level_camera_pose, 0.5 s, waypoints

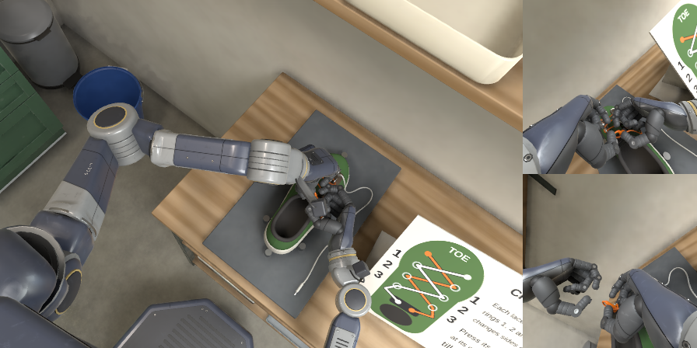R 167 859 299, -73 -1 69, 69 2 73, 6, tips 17 32 107, 18 62 108, 7 43 74, -10 40 63, -22 39 59. L 166 829 299, 7 99 -12, -81 -1 -59, 5, tips 18 -33 106, 18 -62 108, 6 -44 74, -10 -40 66, -21 -39 59. Base. Camera 1011, 6 93 37, 100 -6 0
R542715325427499569569502573006t500500500i500500500m500500500r500500500l500500500 L542707325507599488419499441005t500500500i500500500m500500500r500500500l500500500 B500500500

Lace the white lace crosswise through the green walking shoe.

R539718298419537545539478589006r500500503l500500501 L539710346554584497448531420006i499500501m499500500
